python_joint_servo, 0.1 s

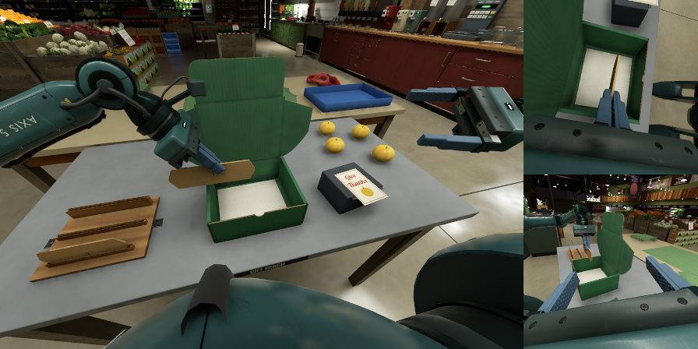R joints -2 51 50 109 -48 86 -59, 348 -376 274, 46 88 -7, 86 -43 29, 110. L joints 89 36 -73 108 -75 73 -18, 413 11 169, -2 -57 -82, -100 1 1, 2. Torso joints 284. Base. Head -13 43. Camera 110 -18 416, 71 -16 -69, -22 -98 0
right.servo_j([-0.043, 0.892, 0.871, 1.895, -0.833, 1.509, -1.025])
right.gripper.move(0.110)
left.servo_j([1.545, 0.636, -1.273, 1.893, -1.302, 1.275, -0.314])
left.gripper.move(0.002)
torso.move(0.284)
base.move(0.000, 0.000, 0.000)
head.move(-0.223, 0.755)

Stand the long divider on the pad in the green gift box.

left.servo_j([1.551, 0.495, -1.308, 1.831, -1.377, 1.228, -0.236])
left.gripper.move(0.000)
